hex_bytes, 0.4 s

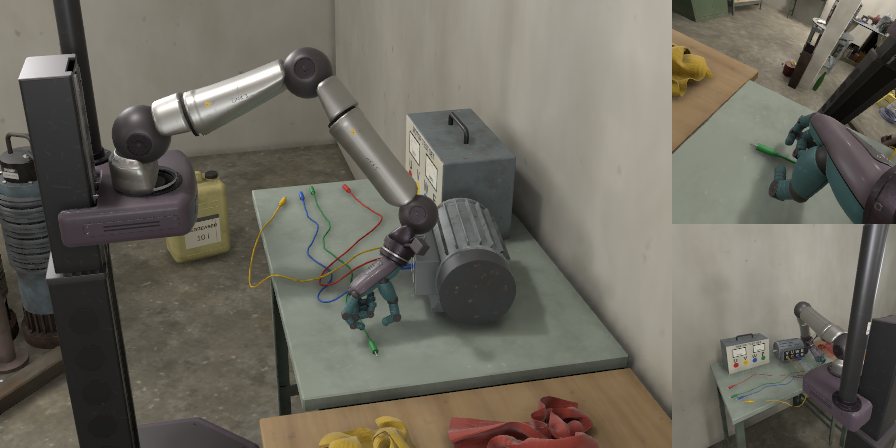R 53 982 1432, 9 96 -28, -98 4 -20, 19, tips 17 23 107, 17 71 108, 6 43 74, -10 40 66, -22 39 59. Base. Camera 1010, -1 46 89, 100 2 0

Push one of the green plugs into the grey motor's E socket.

89287594B8187FA79EDFA7FD80F8018027BA800800800800800800800800800800800800800
